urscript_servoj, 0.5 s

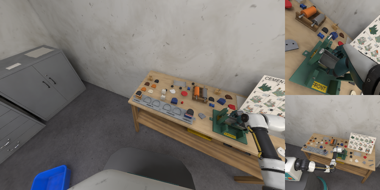R joints 10 47 84 40 -58 12, 481 -540 72, 0 2 -100, 97 -25 0, 52, tips 15 14 124, 21 81 125, 4 81 126, -12 82 122, -28 78 109. Torso joints 388. Base. Camera 76 9 687, 64 13 -76, 19 -98 -1
servoj([0.1731, 0.8121, 1.4588, 0.7017, -1.0113, 0.2026])
rq_move(116)
set_thumb([0.015, 0.014, 0.124])
set_index([0.021, 0.081, 0.125])
set_middle([0.004, 0.081, 0.126])
set_ring([-0.012, 0.082, 0.122])
set_little([-0.028, 0.078, 0.109])
set_torso([0.388])
set_base([0.000, 0.000, 0.0000])

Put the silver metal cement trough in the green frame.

servoj([0.2719, 0.7617, 1.3379, 0.7263, -1.0909, 0.1109])
rq_move(156)
set_thumb([0.017, 0.043, 0.117])
set_index([0.021, 0.065, 0.123])
set_middle([0.004, 0.072, 0.124])
set_ring([-0.013, 0.078, 0.121])
set_base([0.000, 0.000, -0.0002])
